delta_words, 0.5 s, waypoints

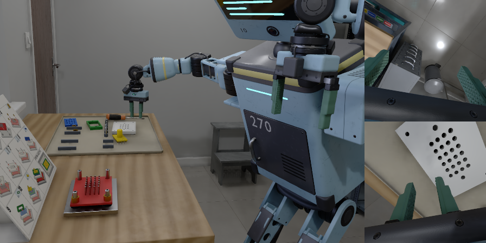R -204 413 1598, 1 100 0, -97 1 24, 33. L 240 154 656, 0 100 0, 50 0 -86, 110. Base. Camera 491, 1 26 96, 100 -5 0

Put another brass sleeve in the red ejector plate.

R left 1 down 2 away 2 tipaway 0 L left 1 away 2 tipaway 0 B501452551
